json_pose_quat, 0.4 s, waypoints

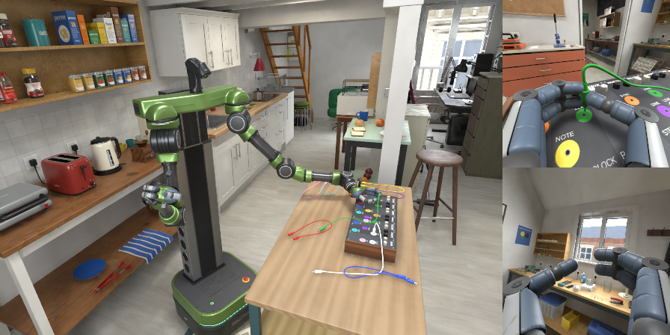R 502 -467 451, 69 -52 51, -68 -70 22, 21, tips 0 -19 129, 12 18 131, -12 18 131. L 756 547 103, 100 5 -7, 4 -99 -10, 2, tips 0 8 125, 12 -11 130, -12 -11 130. Base. Camera 1325 -802 877, -69 61 -39, 68 74 -5
{"right": {"position": [0.502, -0.467, 0.451], "rotation": [0.378, 0.488, -0.095, 0.781], "gripper": 0.021, "thumb": [0.000, -0.019, 0.129], "index": [0.012, 0.018, 0.131], "middle": [-0.012, 0.018, 0.131]}, "left": {"position": [0.756, 0.547, 0.103], "rotation": [0.053, -0.731, 0.019, -0.680], "gripper": 0.002, "thumb": [0.000, 0.008, 0.125], "index": [0.012, -0.011, 0.130], "middle": [-0.012, -0.011, 0.130]}, "base": [0.000, 0.000, 0.000]}

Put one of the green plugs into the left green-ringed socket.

{"right": {"rotation": [0.378, 0.488, -0.094, 0.781], "thumb": [0.000, -0.020, 0.129]}, "left": {"position": [0.755, 0.548, 0.095], "rotation": [0.053, -0.726, 0.018, -0.686], "gripper": 0.000, "thumb": [0.000, -0.010, 0.111], "index": [0.012, 0.005, 0.119], "middle": [-0.012, 0.007, 0.119]}}
